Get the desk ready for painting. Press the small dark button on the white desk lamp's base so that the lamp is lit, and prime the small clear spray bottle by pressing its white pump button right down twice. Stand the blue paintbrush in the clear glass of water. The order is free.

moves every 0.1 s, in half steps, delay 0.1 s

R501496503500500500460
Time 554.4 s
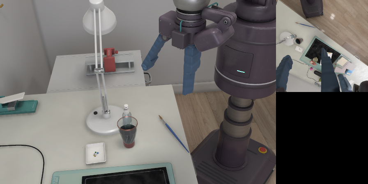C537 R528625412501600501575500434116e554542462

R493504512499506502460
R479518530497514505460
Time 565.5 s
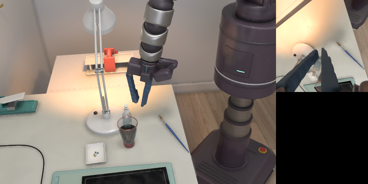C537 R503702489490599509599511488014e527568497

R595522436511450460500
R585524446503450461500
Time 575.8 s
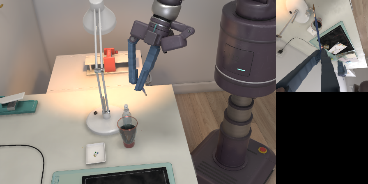C537 R492645443461584463586519453003e550532499

R399462485454530509500
R420486488464522507500
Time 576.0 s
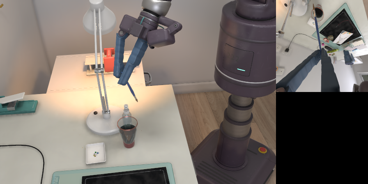C537 R478639441452574453577510437003e543535506

R453506494477514508500
R483516497490506506500
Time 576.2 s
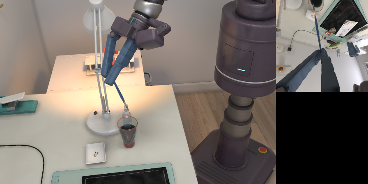C537 R471639440448568449573505432003e539538507

R498514499
hold
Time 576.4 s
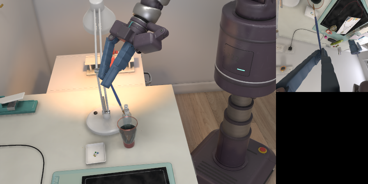C537 R470641440447567448573505432003e539540506

hold
hold
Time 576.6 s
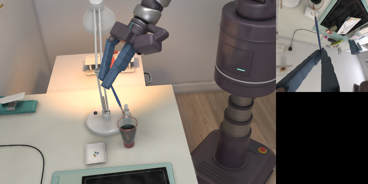C537 R471641440447567448573505432003e539540506

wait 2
R505496498
hold
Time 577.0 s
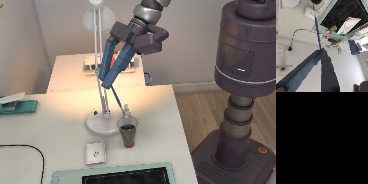C537 R471641440447567448573505432003e539540506

hold
hold
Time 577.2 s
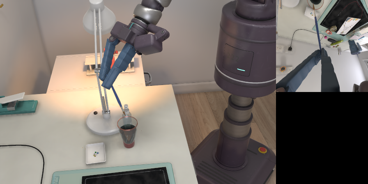C537 R471641440447567448573505432003e539540506

R508508498e503514495
R514522496
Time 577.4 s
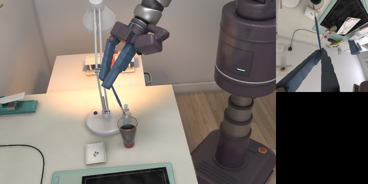C537 R471641440447567448573505432003e539540506

R512540495
R506548497
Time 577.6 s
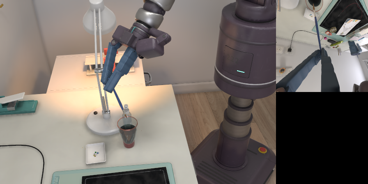C537 R472645439447567448573505432003e540543505

R504558500
R503558502
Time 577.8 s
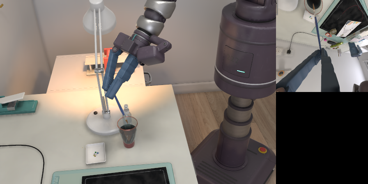C537 R473651439447567448573505432003e538547502

R502558501
R502556501
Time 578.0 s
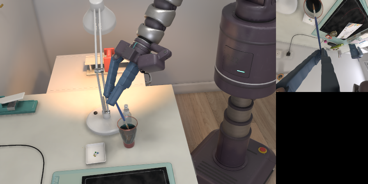C537 R473658439447567448573505432003e536552500

R502542501
R502530501
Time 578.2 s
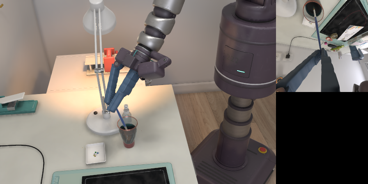C537 R473664439447567448573505432003e535557498

R503520502
R503514502
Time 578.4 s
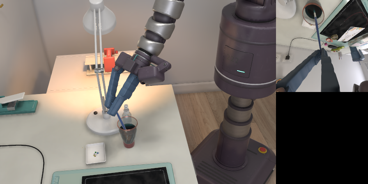C537 R473667439447567448573505432003e534560497

hold
R502498501
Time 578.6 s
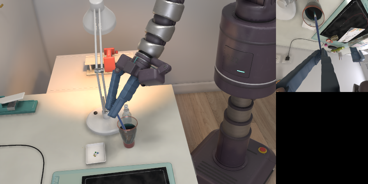C537 R473669439447567448573505432003e533562496

hold
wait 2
R503496499500500500521
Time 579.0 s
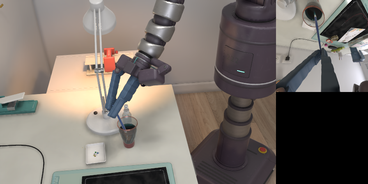C537 R473669439447567448573505432003e533562496

hold
hold
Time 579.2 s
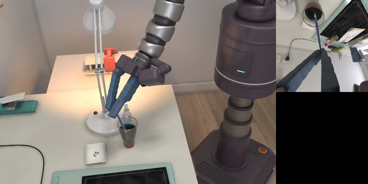C537 R473669439447567448573505432007e533562496

hold
hold
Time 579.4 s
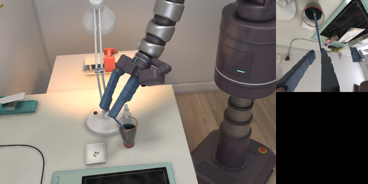C537 R473669439447567448573505432027e533562496

R506488506
R512476511
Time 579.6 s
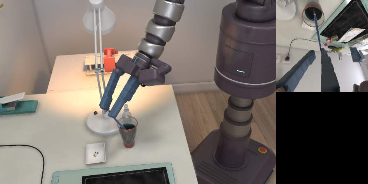C537 R473669439447567448573505432027e533562496

R520458518
R526446523
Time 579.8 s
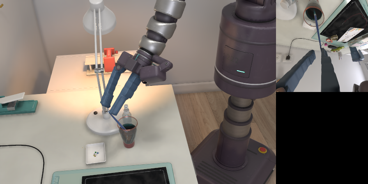C537 R475664441446567448573505432027e536557498

R530438528
R530432528e530440542
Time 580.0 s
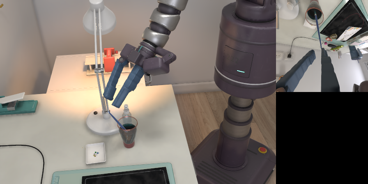C537 R477660443446567448573505431027e537554500

R530430528
R528432527
